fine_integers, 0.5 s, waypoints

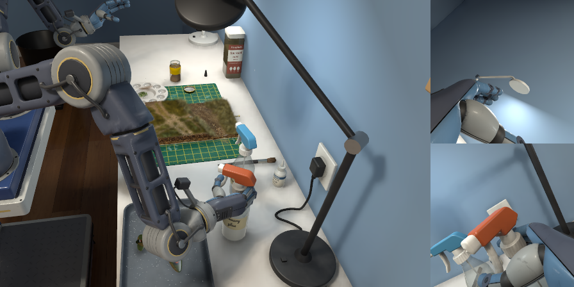R 773 -289 895, 35 93 -12, 94 -35 0, 46, tips 13 9 104, 17 67 105, 3 67 105, -10 66 102. L 536 441 1039, 89 -42 17, -33 -86 -38, 81, tips 13 10 103, 18 -89 104, 3 -89 105, -11 -90 102. Camera 588 -832 1458, 19 76 -63, 98 -20 5
77285,-28922,89453,-15739,-10916,-13916,4567,1289,874,10411,1728,6702,10463,342,6700,10481,-1036,6578,10203,53639,44140,103884,18347,-8149,23755,8060,1259,1026,10333,1776,-8897,10428,332,-8946,10527,-1057,-9014,10208

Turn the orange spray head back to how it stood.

78309,-29060,89460,-17992,-8680,-15966,2882,1266,1387,10410,1731,6495,10465,339,6579,10478,-1039,6442,10197,53636,44143,103879,18340,-8152,23766,8060,1259,1026,10333,1776,-8897,10428,332,-8946,10526,-1058,-9014,10208
